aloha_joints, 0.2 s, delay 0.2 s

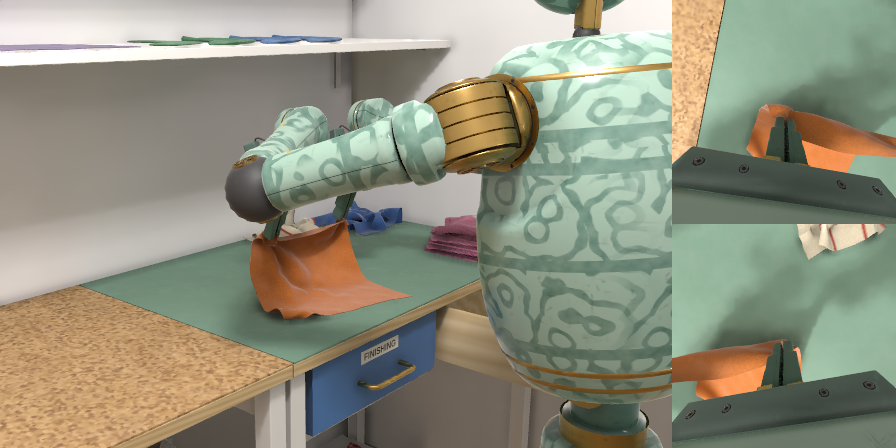R joints 71 2 -53 68 72 -111 74, 631 -13 938, 36 7 -93, 17 -98 0, 2. L joints 74 32 -66 93 87 -112 99, 594 181 938, 36 7 -93, 18 -98 0, 2. Torso joints 308. Base. Camera -598 1001 1312, 75 -61 -24, -63 -78 0
[1.298, 0.554, -1.147, 1.621, 1.521, -1.959, 1.732, 0.02, 1.241, 0.029, -0.924, 1.184, 1.249, -1.940, 1.291, 0.02, 0.308, 0.000, 0.000, 0.000]

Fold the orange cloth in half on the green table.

[1.311, 0.565, -1.151, 1.659, 1.551, -1.989, 1.772, 0.03, 1.237, 0.042, -0.919, 1.237, 1.276, -1.988, 1.332, 0.03, 0.308, 0.000, 0.000, 0.000]
